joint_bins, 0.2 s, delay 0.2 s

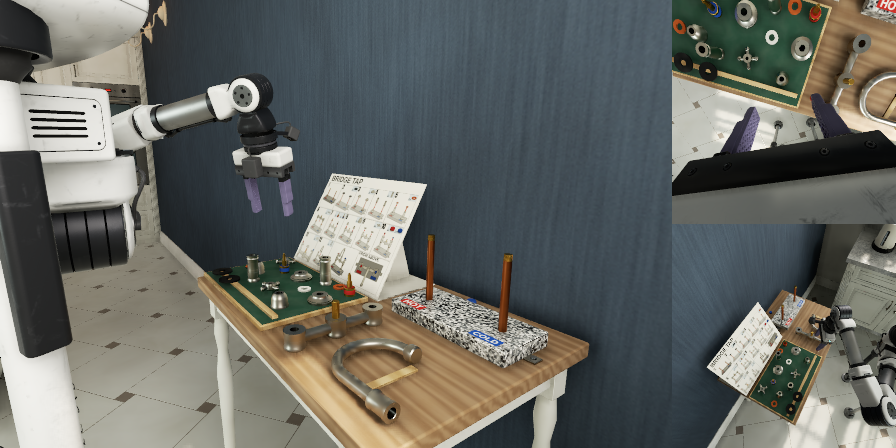R joints -66 105 59 132 71 100 103, 584 -18 239, 23 4 -97, 10 -100 -2, 68. Torso joints 536. Base. Camera -14 -577 372, 81 55 -20, 56 -83 -1

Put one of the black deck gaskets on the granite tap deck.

107 116 140 130 153 118 147 159 127 128 128 128
